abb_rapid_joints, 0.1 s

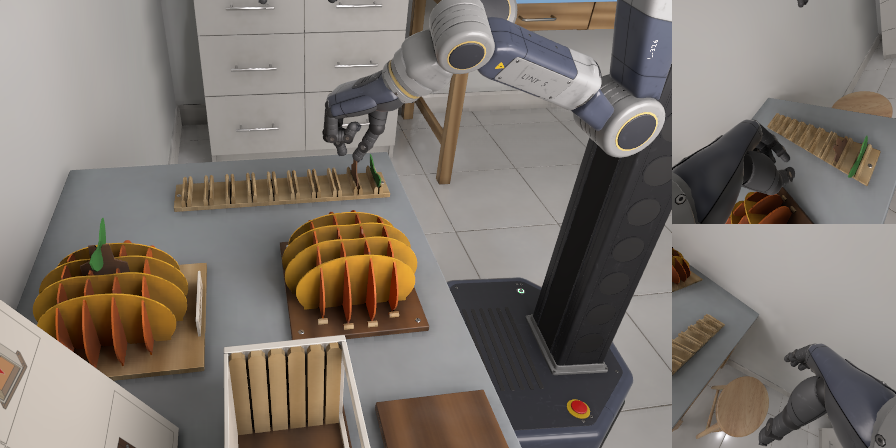R joints -47 41 46 110 -28 -98 -16, 501 -138 252, 0 0 -100, 100 0 0, 96, tips 15 -12 123, 21 106 124, 4 106 125, -13 107 122, -28 104 102. L joints 88 -5 -78 114 21 -79 -35, 436 162 120, 9 -7 -99, -89 44 -11, 1, tips 15 -35 124, 16 -59 126, 6 -43 74, -10 -41 66, -21 -40 59. Torso joints 616. Base. Camera 530 898 539, -8 -80 -60, -100 8 3
T_ROB_R: MoveAbsJ [-46.9,41.5,46.2,110.0,-28.0,-98.3,-16.1], vmax, fine, tool0;
T_ROB_R: g_MoveTo 96.0;
T_ROB_R: Set_thumb [14.9,-12.1,123.1];
T_ROB_R: Set_index [21.1,105.6,124.2];
T_ROB_R: Set_middle [4.0,106.3,125.3];
T_ROB_R: Set_ring [-12.5,106.7,121.6];
T_ROB_R: Set_little [-28.1,104.4,102.2];
T_ROB_L: MoveAbsJ [88.4,-5.0,-78.3,114.2,21.2,-78.5,-35.0], vmax, fine, tool0;
T_ROB_L: g_MoveTo 1.0;
T_ROB_L: Set_thumb [14.5,-35.2,124.3];
T_ROB_L: Set_index [15.8,-59.1,125.7];
T_ROB_L: Set_middle [6.1,-43.3,74.1];
T_ROB_L: Set_ring [-10.0,-40.5,66.2];
T_ROB_L: Set_little [-21.4,-39.5,58.9];
Set_torso [616.4];
Set_base [0.0,0.0,0.0];

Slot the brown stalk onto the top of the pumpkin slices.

T_ROB_R: MoveAbsJ [-46.9,41.4,46.2,110.1,-28.0,-98.3,-16.0], vmax, fine, tool0;
T_ROB_L: MoveAbsJ [82.5,-14.3,-72.5,115.9,10.4,-76.7,-34.5], vmax, fine, tool0;
T_ROB_L: g_MoveTo 1.5;
T_ROB_L: Set_thumb [14.5,-35.0,124.3];
T_ROB_L: Set_index [15.3,-58.6,125.7];
T_ROB_L: Set_middle [6.1,-43.3,74.2];
T_ROB_L: Set_ring [-10.0,-40.6,65.4];
T_ROB_L: Set_little [-21.4,-38.7,59.7];
